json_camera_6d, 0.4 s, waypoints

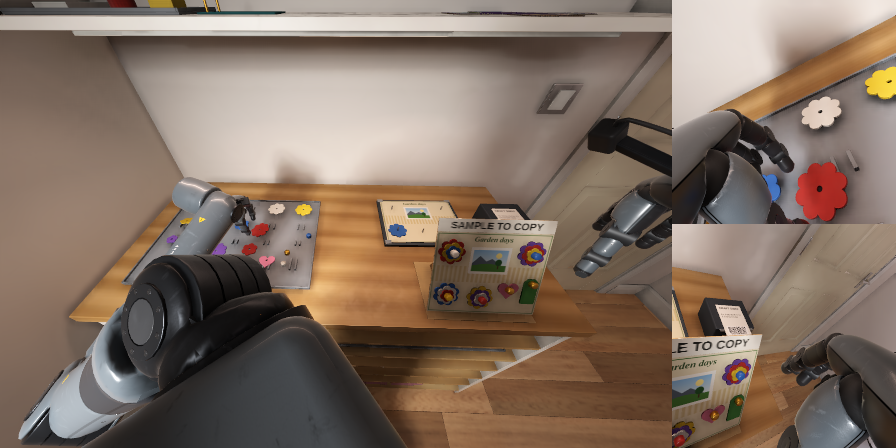R 360 30 305, 0 71 70, 81 -41 42, 96, tips 17 -13 122, 29 106 123, 6 107 125, -18 107 121. L -272 -1 695, 14 69 71, 16 69 -70, 28, tips 17 -16 123, 26 -76 125, 6 -44 75, -13 -40 66. Base. Head 54 44. Camera 534, 0 -71 -70
{"right": {"position": [0.360, 0.030, 0.305], "rotation": [-0.590, -0.565, 0.577, 0.808, -0.413, 0.421], "gripper": 0.096, "thumb": [0.017, -0.013, 0.122], "index": [0.029, 0.106, 0.123], "middle": [0.006, 0.107, 0.125], "ring": [-0.018, 0.107, 0.121]}, "left": {"position": [-0.272, -0.001, 0.695], "rotation": [0.978, -0.210, 0.010, 0.156, 0.693, -0.704], "gripper": 0.028, "thumb": [0.017, -0.016, 0.123], "index": [0.026, -0.076, 0.125], "middle": [0.006, -0.044, 0.075], "ring": [-0.013, -0.040, 0.066]}, "base": [0.000, 0.000, 0.000], "head": [0.940, 0.776]}

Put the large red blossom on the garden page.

{"right": {"position": [0.360, 0.030, 0.305], "rotation": [-0.589, -0.565, 0.577, 0.808, -0.413, 0.421], "gripper": 0.096, "thumb": [0.017, -0.013, 0.122], "index": [0.029, 0.106, 0.124], "middle": [0.006, 0.107, 0.125], "ring": [-0.018, 0.107, 0.121]}, "left": {"position": [-0.255, 0.010, 0.719], "rotation": [0.975, -0.220, -0.005, 0.155, 0.701, -0.696], "gripper": 0.028, "thumb": [0.017, -0.015, 0.123], "index": [0.027, -0.077, 0.125], "middle": [0.006, -0.044, 0.075], "ring": [-0.013, -0.040, 0.066]}, "base": [0.000, 0.000, 0.000], "head": [0.940, 0.776]}
